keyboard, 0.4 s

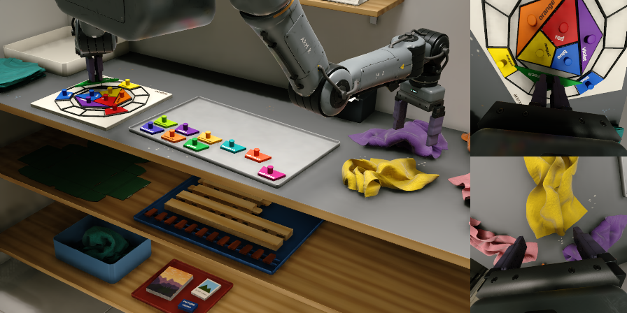R 434 644 1376, 0 100 0, -54 0 84, 94. L -415 704 1870, 0 100 0, -85 0 -53, 13. Base. Camera 768, 1 46 89, 100 -2 0

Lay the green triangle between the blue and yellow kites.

L> d1 f18 s2 x13
